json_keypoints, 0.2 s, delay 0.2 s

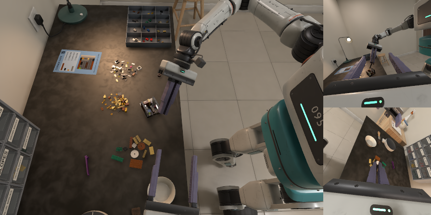R 490 -136 911, 35 72 -59, 86 0 51, 7. L 465 53 995, -17 -99 2, -98 17 -8, 88. Camera 532 187 1543, -5 -47 -88, -100 3 4
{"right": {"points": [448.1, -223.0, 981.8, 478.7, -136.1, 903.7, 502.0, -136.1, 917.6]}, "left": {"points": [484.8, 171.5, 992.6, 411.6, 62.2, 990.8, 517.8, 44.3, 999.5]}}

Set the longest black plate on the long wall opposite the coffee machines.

{"right": {"points": [459.2, -229.0, 962.4, 466.4, -114.7, 925.3, 485.4, -115.7, 931.3]}, "left": {"points": [476.9, 142.6, 942.3, 444.2, 26.0, 953.8, 484.0, 21.9, 955.4]}}
